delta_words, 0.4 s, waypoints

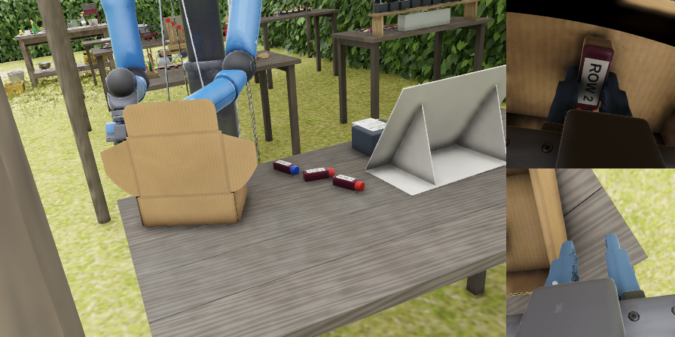R -367 420 1080, -2 95 -31, -100 0 6, 31. L -203 511 1036, 0 100 0, -99 0 11, 26. Base. Camera 536, -4 39 92, 99 11 0

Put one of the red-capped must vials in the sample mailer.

R right 0 L down 6 away 1 tipaway 0 open 15 B500500500
